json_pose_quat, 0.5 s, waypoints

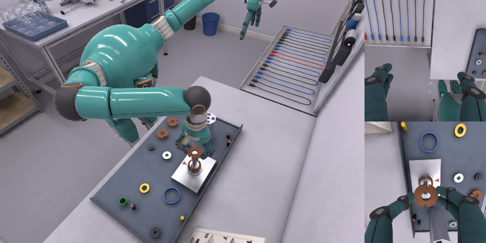R 568 -239 144, 1 0 -100, -100 -2 -1, 41, tips 0 -29 145, 12 29 146, -12 29 146. L 485 348 301, 0 0 -100, 0 -100 0, 126, tips 0 75 145, 12 -74 147, -12 -74 147. Base. Camera 748 -564 728, -38 54 -76, 83 55 -2
{"right": {"position": [0.568, -0.239, 0.144], "rotation": [0.006, -0.714, 0.700, -0.002], "gripper": 0.041, "thumb": [0.000, -0.029, 0.145], "index": [0.012, 0.029, 0.146], "middle": [-0.012, 0.029, 0.146]}, "left": {"position": [0.485, 0.348, 0.301], "rotation": [0.000, 1.000, 0.001, 0.000], "gripper": 0.126, "thumb": [0.000, 0.075, 0.145], "index": [0.012, -0.074, 0.147], "middle": [-0.012, -0.074, 0.147]}, "base": [0.000, 0.000, 0.000]}

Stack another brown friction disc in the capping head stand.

{"right": {"position": [0.568, -0.239, 0.108], "rotation": [0.000, -0.733, 0.680, 0.002], "gripper": 0.026, "thumb": [0.000, -0.014, 0.141], "index": [0.012, 0.017, 0.144], "middle": [-0.012, 0.015, 0.143]}}
